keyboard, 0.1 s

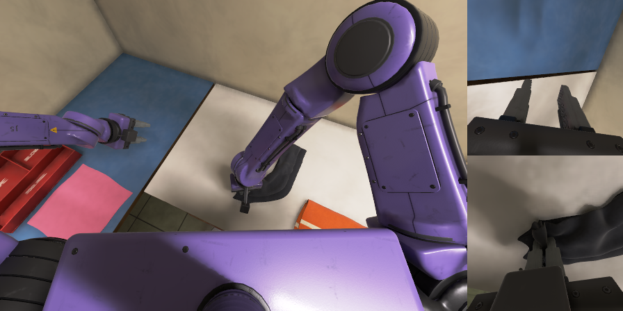R 37 665 189, -1 100 0, 99 1 10, 8. L -309 542 357, 24 82 52, 33 -58 75, 42. Base. Camera 1461, 0 90 44, 100 0 0

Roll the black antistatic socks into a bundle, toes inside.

R> d6 r14 w4 q3 x1
